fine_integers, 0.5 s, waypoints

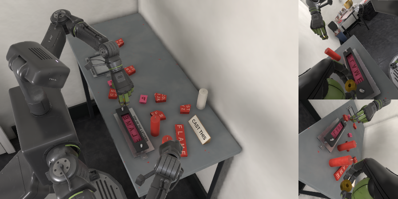R 391 -262 133, 45 -5 -89, 13 99 1, 21, tips 14 29 124, 23 66 125, 5 65 124, -10 43 56, -22 42 51. L 329 104 106, 4 -4 -100, -3 100 -4, 21, tips 16 -30 124, 25 -66 125, 6 -65 124, -10 -43 56, -22 -42 51. Base. Camera 78 -719 1116, 27 59 -76, 91 -42 0
39133,-26188,13290,1711,26625,-334,2116,1407,2926,12356,2290,6557,12454,544,6528,12442,-1019,4320,5561,-2181,4151,5071,32897,10355,10570,-492,30964,-675,2064,1638,-2986,12371,2470,-6559,12533,637,-6541,12441,-1004,-4313,5580,-2201,-4202,5087,0,0,0

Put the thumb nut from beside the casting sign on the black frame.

38218,-23889,13698,-3437,26398,-1151,660,1658,5746,11256,2093,4973,11875,600,5120,11853,-1034,4351,5545,-2117,4098,5152,32735,10684,8091,-106,31733,-279,568,1839,-5886,11271,2174,-4940,12011,596,-5152,11858,-1016,-4337,5568,-2164,-4202,5078,-6,5,0
